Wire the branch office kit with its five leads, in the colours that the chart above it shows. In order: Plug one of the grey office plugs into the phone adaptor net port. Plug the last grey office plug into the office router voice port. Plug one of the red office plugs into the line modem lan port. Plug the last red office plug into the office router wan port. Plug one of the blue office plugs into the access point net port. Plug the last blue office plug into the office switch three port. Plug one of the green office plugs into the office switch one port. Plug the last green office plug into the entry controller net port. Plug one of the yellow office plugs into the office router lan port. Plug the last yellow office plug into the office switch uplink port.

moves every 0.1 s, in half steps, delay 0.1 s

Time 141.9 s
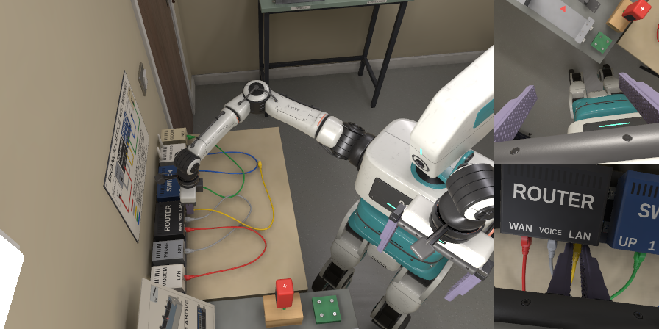C553 R438786423486599499492500600012e498708478 L570679323500600500427500569128e638642331

R476500499500500497500
R483500499
R492502501
R497502500498500506500
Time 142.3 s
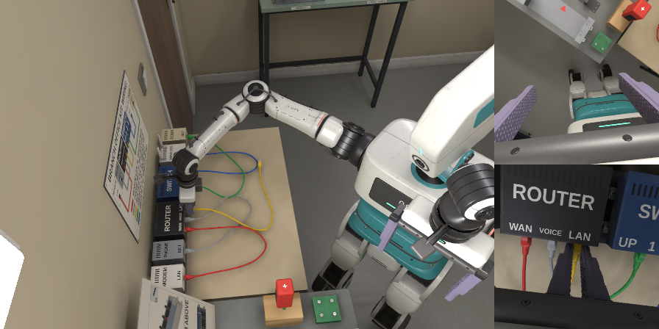C553 R438786423489599499492500600012e497707477 L570679323500600500427500569128e638643331

R500500500499500502500
R500500500
hold
hold
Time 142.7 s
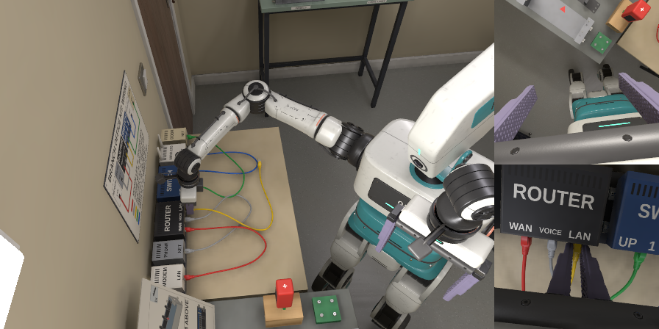C553 R438786423487599499492500600012e497708478 L570679323500600500427500569128e637642331

hold
R500500500500500500510
hold
hold
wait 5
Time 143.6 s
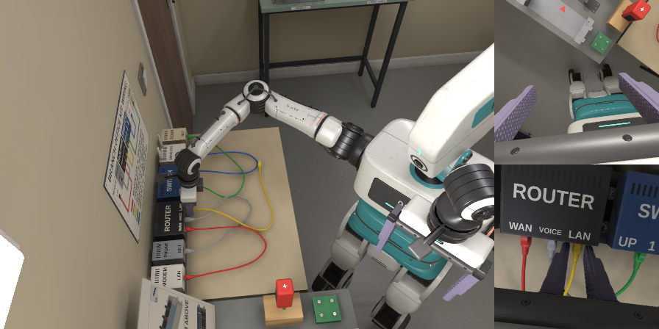C553 R438786423487599499492500600022e497708478 L570679323500600500427500569128e637642331

R500498500
R502486501
R508472503500504500522
R527466518500518500500
R549468535500534500500
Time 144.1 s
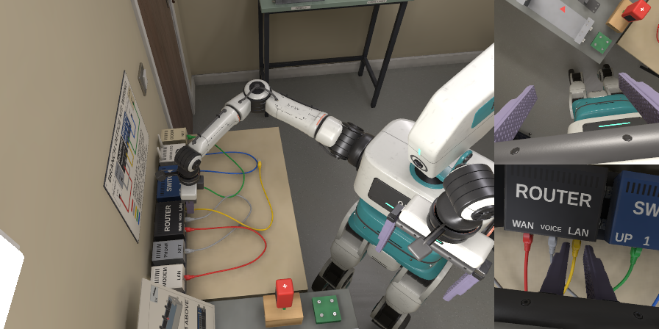C553 R440781425487599499498500600023e499709481 L570679323500600500427500569128e637642331

R571482552500552500500
R587494564500566500500
R593500569501572498500
R595502570501572498500e562580540
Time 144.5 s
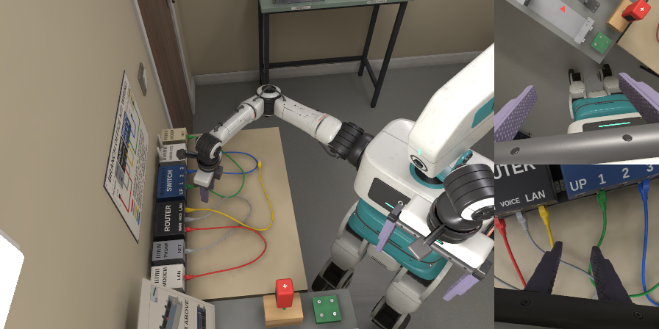C553 R458778438487599505543501590044e511729493 L570679323500600500427500569128e637643331

R595502570501572498500e566556538
R595502573502574497500e568538537
R594500572502574497500e572524538
R595500570502572497500e582500545
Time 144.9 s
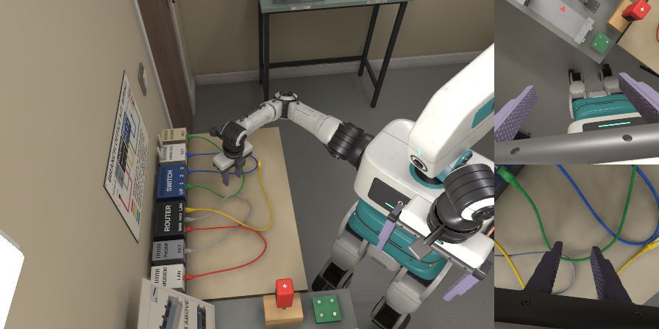C553 R479778453492599510584502554044e527739501 L570679323500600500427500569128e637643331

R592502568502570497500e587488544
R584504564502564497500e589488538
R564508549501548498500e572490525
R540508530501530498500e547496514
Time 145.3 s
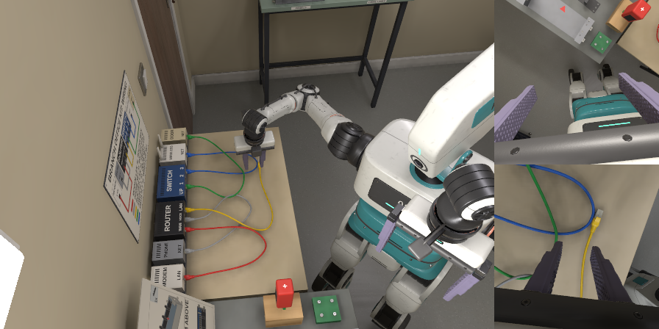C553 R496779466497599513599501511044e546738509 L570679323500600500427500569128e637643331

R520504513501514498500e521496506
Re504498501
hold
hold
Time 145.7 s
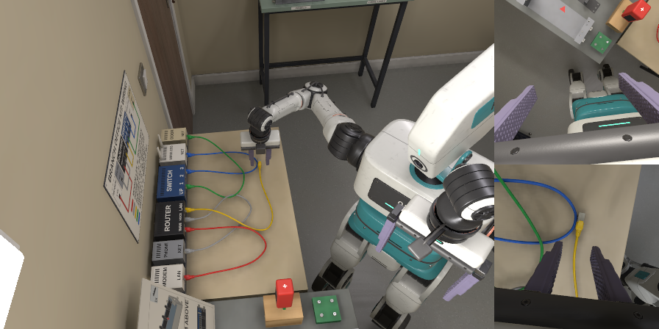C553 R499779468499599514600501505044e549738510 L570679323500600500427500569128e637643331

R500516493498496499478
R501532486498490499500
R502546484501488498500e504520495
R502556484501488498500e505526494
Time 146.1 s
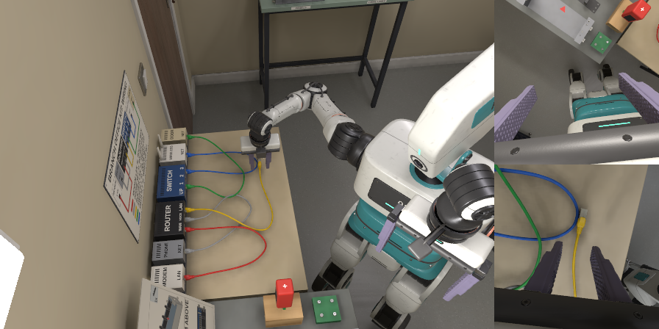C553 R499786465499599514599500510043e549739509 L570679323500600500427500569128e637643331

R504552488500490500500
R508540496499494502500
R516522502499490502500e530516498
R522508507500484500500e536526495
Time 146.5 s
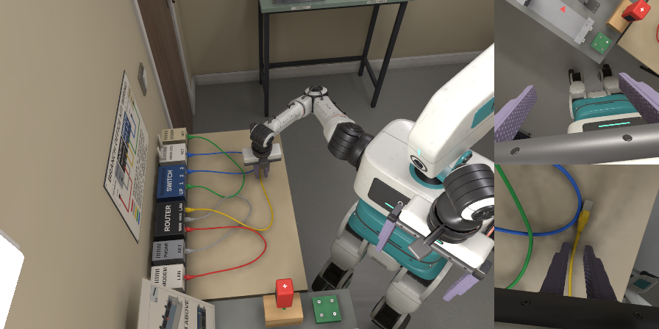C553 R501795464498599514598500518022e553743509 L570679323500600500427500569128e637643331

R526502509500484500500e538518496
R525502514500486500500
R517502523
R508502529500496497500
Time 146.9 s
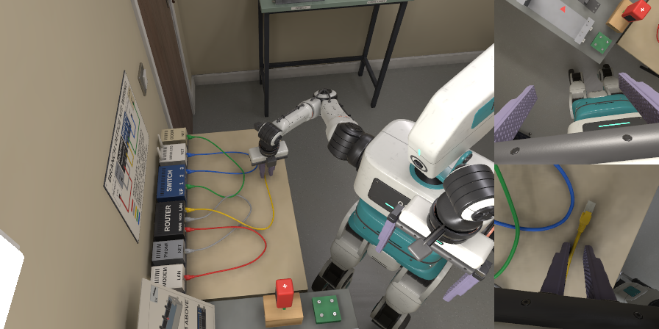C553 R505795467496599513596501528022e561745509 L570679323500600500427500569128e637643331

R501502531
R498502532503500500500
R501500526
R500500520
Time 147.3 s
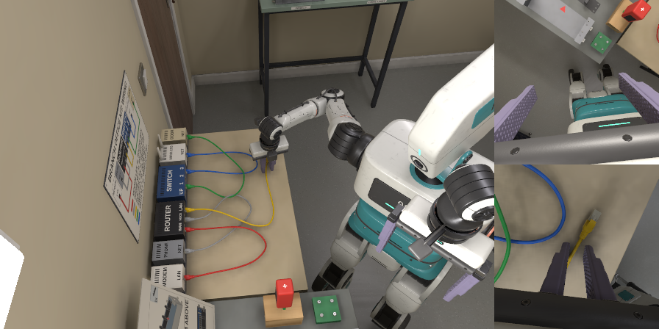C553 R506795473496599513596500528022e566745509 L570679323500600500427500569128e637643331

hold
hold
hold
R499502504500502500500
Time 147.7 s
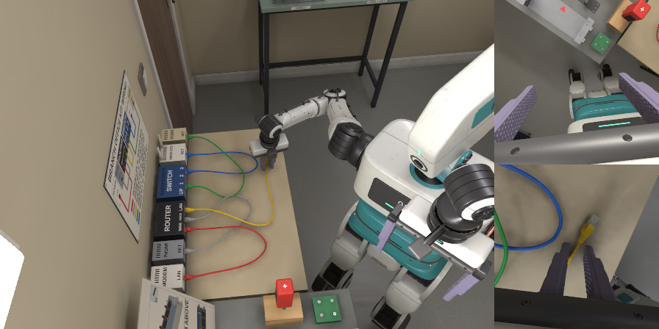C553 R506795474496599513596500528022e567744509 L570679323500600500427500569128e637643331

R500502510500506500500
R500502520500510500500
R501502526500512500500
R501502528500514500500
